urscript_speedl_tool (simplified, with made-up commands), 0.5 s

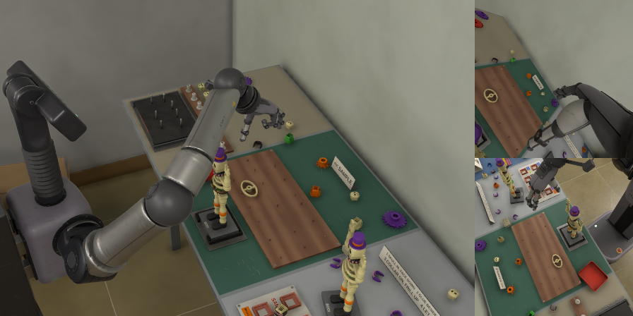R 63 912 1146, -1 100 0, 83 0 56, 81, tips 13 -11 103, 20 89 104, 5 90 105, -9 34 56. Base. Camera 1245, 1 66 75, 100 -1 0

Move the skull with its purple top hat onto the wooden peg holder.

speedl(in_tool([0.005, -0.005, -0.003, 0.00, 0.00, 0.00]), a=5)
rq_move(0)
set_thumb([0.000, 0.000, 0.000])
set_index([0.000, 0.000, 0.000])
set_middle([0.000, 0.000, 0.000])
set_ring([0.000, 0.000, 0.000])
set_base([-0.125, 0.178, 0.000])
